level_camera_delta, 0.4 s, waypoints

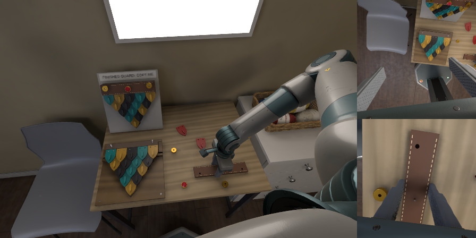R 174 751 323, 0 100 0, -11 0 99, 47. L -362 78 377, 0 100 0, 93 0 37, 128. Base. Head -21 50. Camera 768, 0 77 64, 100 0 0

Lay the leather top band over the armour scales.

R462452511500528499490 L501500500500500500500 B500500500
